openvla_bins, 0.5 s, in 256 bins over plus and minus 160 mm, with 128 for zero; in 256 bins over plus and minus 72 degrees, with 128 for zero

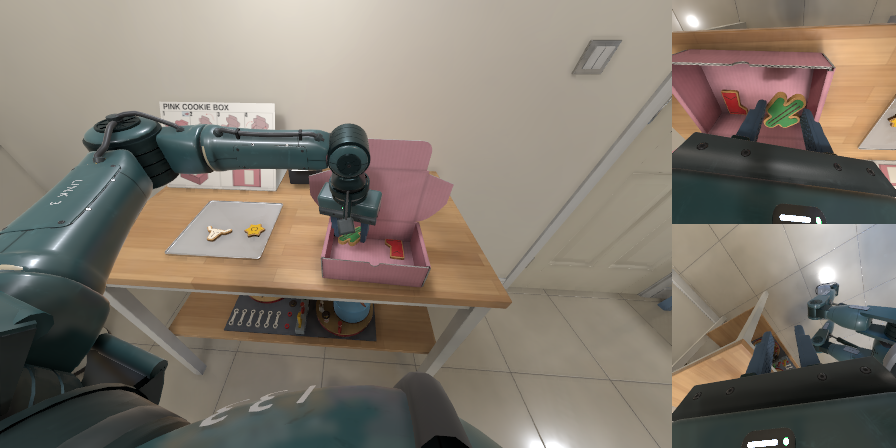R 436 165 229, -8 74 67, -33 62 -71, 30. L 32 20 498, 7 62 78, -95 -21 25, 48. Base. Head 19 40. Camera 446, 0 -77 -64

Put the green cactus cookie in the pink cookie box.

128 128 128 128 128 128 70 128 178 165 128 128 128 105 128 128 128 128 128
